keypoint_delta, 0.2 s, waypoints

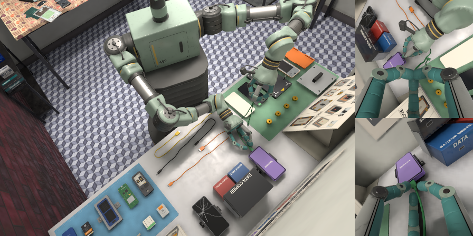R 190 1040 412, 53 30 -79, -50 86 -1, 15, tips 0 -15 147, 14 8 146, -13 7 146. L 210 860 533, -28 87 -41, -52 22 83, 0, tips 0 6 134, 5 -4 135, -7 -5 134. Base. Camera 1873, -11 87 48, 99 12 0

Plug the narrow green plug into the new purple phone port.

R498492503502495500497503500t500498500i501501500m498502501 L500500500498501503503499496t500487490i485509485m516510485 B500500500
